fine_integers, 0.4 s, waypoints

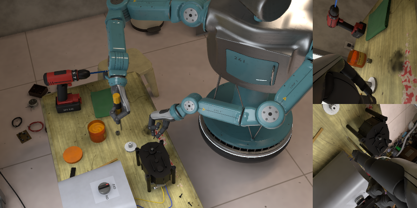R 642 -380 253, 92 -23 -33, 0 83 -56, 0, tips 77 84 83, 23 38 64, 4 34 62. L 492 -269 71, 40 -10 -91, -2 99 -12, 0, tips 14 -36 125, 16 -54 126, 6 -45 64. Camera 1331 165 1314, -59 -30 -75, -42 90 -3
64198,-38047,25345,-3873,19122,-5922,0,7666,8444,8279,2307,3789,6438,441,3442,6166,49163,-26933,7119,-645,27239,-1531,0,1450,-3615,12479,1617,-5449,12579,629,-4472,6446

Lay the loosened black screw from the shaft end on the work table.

64185,-38051,25381,-3876,19131,-5916,0,6415,9537,7943,2278,4190,5740,505,3712,5584,48944,-26834,1958,-137,27037,-1298,35,1653,-4313,12278,1709,-4722,12305,628,-4474,6436
